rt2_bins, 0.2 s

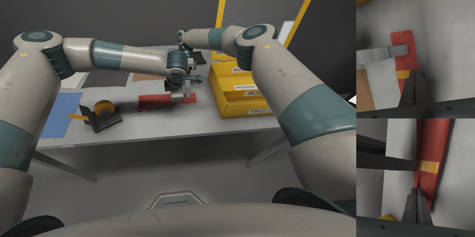R 621 -106 884, -64 0 -77, 77 -1 -64, 2. L 594 -41 886, 32 0 -95, -95 0 -32, 1. Base. Head -6 54. Camera 129 -7 1385, 58 -6 -82, -10 -100 0

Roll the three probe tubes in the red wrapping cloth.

0 128 128 128 128 128 128 255 128 128 125 129 132 128 255 128 128 128 128 128
